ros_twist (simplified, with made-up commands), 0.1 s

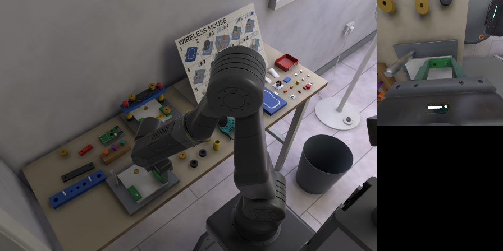R 361 169 48, 0 0 -100, -100 -2 0, 53. Base. Camera -125 396 945, 51 -38 -77, -62 -79 -2

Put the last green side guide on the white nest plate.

twist: {linear: {x: -0.001, y: -0.002, z: -0.018}, angular: {x: 0.00, y: 0.00, z: 0.00}}
gripper: {position: 0.043}
cmd_vel: {linear: {x: 0.000, y: 0.000}, angular: {z: 0.00}}
